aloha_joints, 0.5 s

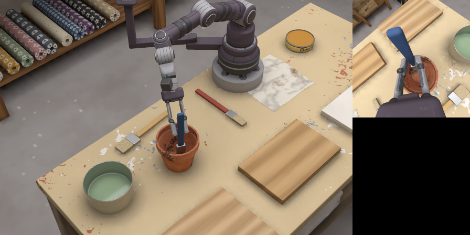R joints 40 57 -12 49 -58 31 -11, 391 -172 169, 65 21 -73, 30 -95 0, 16. Camera 1229 -109 1102, -68 -6 -73, -5 100 -3
[0.700, 0.996, -0.208, 0.860, -1.020, 0.538, -0.199, 0.17]

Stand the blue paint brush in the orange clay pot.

[0.658, 1.107, -0.192, 0.757, -0.940, 0.581, -0.203, 0.39]
